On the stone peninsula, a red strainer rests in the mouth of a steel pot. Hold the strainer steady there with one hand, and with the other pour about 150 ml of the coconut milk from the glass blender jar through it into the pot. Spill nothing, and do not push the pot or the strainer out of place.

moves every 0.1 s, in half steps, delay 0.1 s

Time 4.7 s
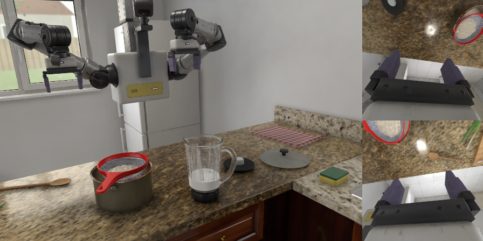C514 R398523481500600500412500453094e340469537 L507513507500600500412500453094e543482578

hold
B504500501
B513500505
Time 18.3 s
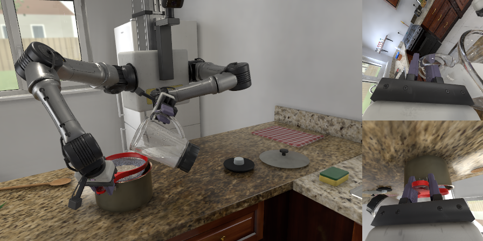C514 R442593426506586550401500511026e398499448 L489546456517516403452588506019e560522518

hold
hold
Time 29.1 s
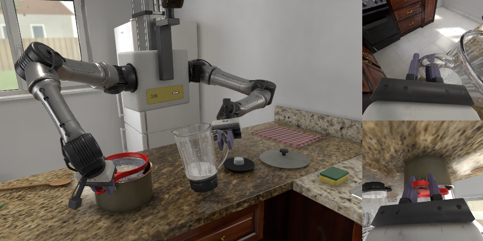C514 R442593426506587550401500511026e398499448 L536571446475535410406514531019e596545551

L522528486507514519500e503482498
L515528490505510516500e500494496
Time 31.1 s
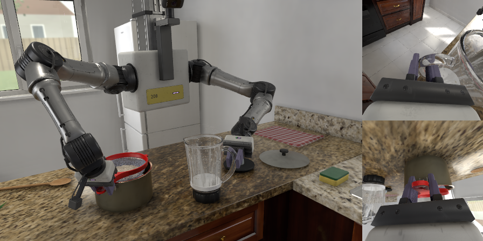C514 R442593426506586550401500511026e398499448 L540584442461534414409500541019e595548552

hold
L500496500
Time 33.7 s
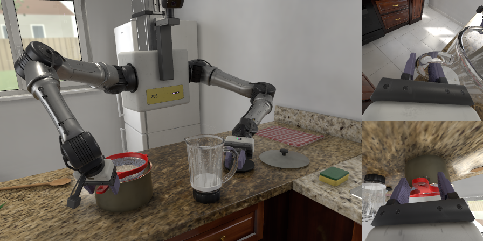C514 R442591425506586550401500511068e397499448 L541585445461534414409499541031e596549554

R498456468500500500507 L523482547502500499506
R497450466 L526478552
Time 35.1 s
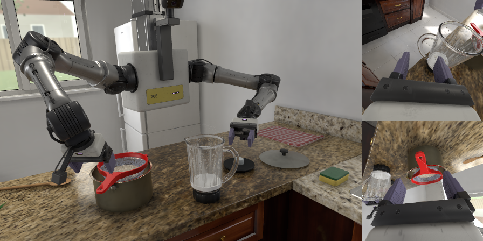C514 R441570416505586550401500511085e396491451 L551574466461534414409499541056e609541574

hold
hold
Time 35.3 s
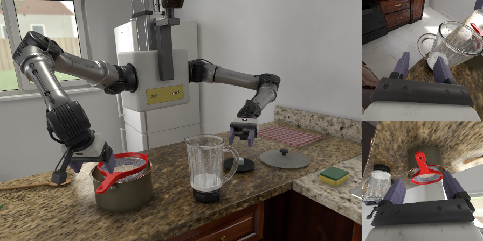C514 R441570416505586550401500511085e396491451 L551574466461534414409499541056e609541574

hold
hold
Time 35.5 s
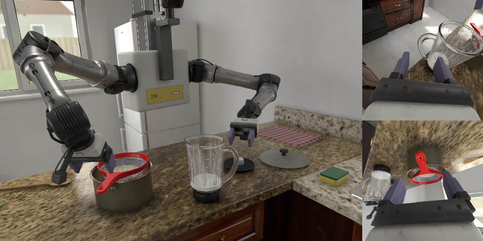C514 R441570416505586550401500511085e396491451 L551574466461534414409499541056e609541574

hold
hold
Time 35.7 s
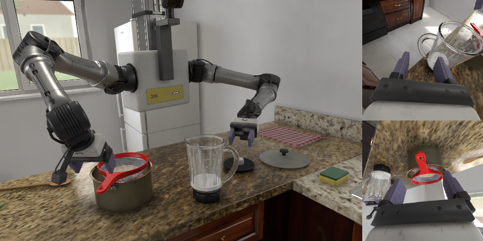C514 R441570416505586550401500511085e396491451 L551574466461534414409499541056e609541574

hold
hold
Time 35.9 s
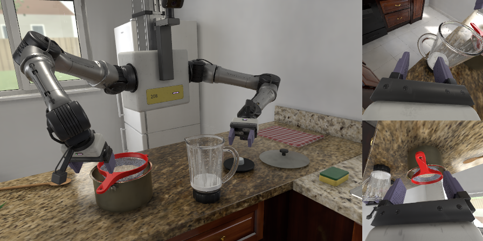C514 R441570416505586550401500511085e396491451 L551574466461534414409499541056e609541574

hold
hold
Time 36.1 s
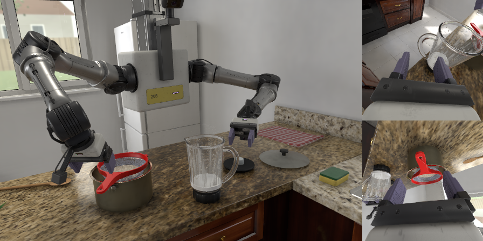C514 R441570416505586550401500511085e396491451 L551574466461534414409499541056e609541574

hold
hold
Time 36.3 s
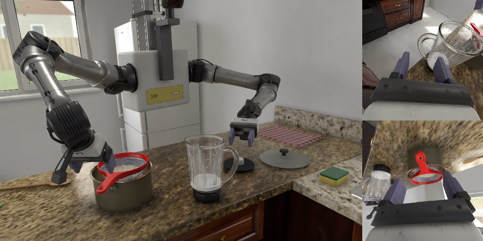C514 R441570416505586550401500511085e396491451 L551574466461534414409499541056e609541574

done
